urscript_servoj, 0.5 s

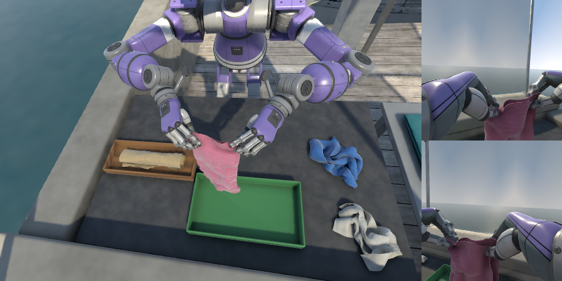R joints 111 49 -71 107 48 -41 77, 633 -60 1130, 37 61 -70, 89 0 46, 0, tips 14 40 125, 20 51 126, 4 50 125, -12 47 122. L joints 101 46 -60 105 50 -39 70, 633 48 1130, 33 -69 -64, -89 0 -46, 0, tips 14 -39 125, 23 -50 126, 5 -50 126, -13 -47 121. Torso joints 398. Base. Camera 934 79 1647, -51 -16 -85, -14 98 -11
servoj([1.9423, 0.8532, -1.2336, 1.8685, 0.8326, -0.7107, 1.3356]) # right
rq_move(255) # right
set_thumb([0.014, 0.040, 0.125]) # right
set_index([0.020, 0.051, 0.126]) # right
set_middle([0.004, 0.050, 0.125]) # right
set_ring([-0.012, 0.047, 0.122]) # right
servoj([1.7679, 0.8026, -1.0395, 1.8383, 0.8799, -0.6787, 1.2247]) # left
rq_move(255) # left
set_thumb([0.014, -0.039, 0.125]) # left
set_index([0.023, -0.050, 0.126]) # left
set_middle([0.005, -0.050, 0.126]) # left
set_ring([-0.013, -0.047, 0.121]) # left
set_torso([0.398])
set_base([0.000, 0.000, 0.0000])

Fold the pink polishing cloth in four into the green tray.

servoj([1.8871, 0.9937, -1.1742, 2.1955, 0.7101, -0.8371, 1.5234]) # right
set_thumb([0.018, 0.069, 0.112]) # right
set_index([0.019, 0.033, 0.118]) # right
set_middle([0.005, 0.042, 0.121]) # right
set_ring([-0.012, 0.048, 0.122]) # right
servoj([1.6824, 0.9429, -0.9800, 2.1662, 0.7329, -0.7713, 1.4370]) # left
set_thumb([0.019, -0.068, 0.112]) # left
set_index([0.019, -0.032, 0.118]) # left
set_middle([0.005, -0.042, 0.121]) # left
